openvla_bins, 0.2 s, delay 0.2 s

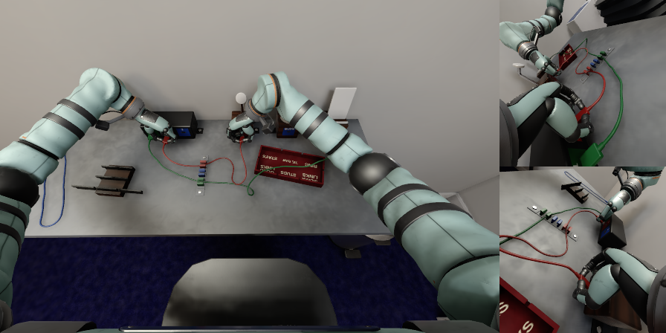R -26 -76 607, 8 60 79, -97 -12 19, 0, tips 13 29 89, 16 47 93, 6 38 53. L -261 -77 604, 0 56 83, -99 -8 6, 3, tips 14 -28 90, 16 -50 91, 5 -37 53. Base. Head 0 50. Camera 514, 0 -50 -86

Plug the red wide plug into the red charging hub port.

128 128 128 128 128 128 0 128 128 128 128 128 128 128 128 128 128 128 128 128 128 128 0 129 128 128 128 128 128 128 128 128 128 128 128 128 128
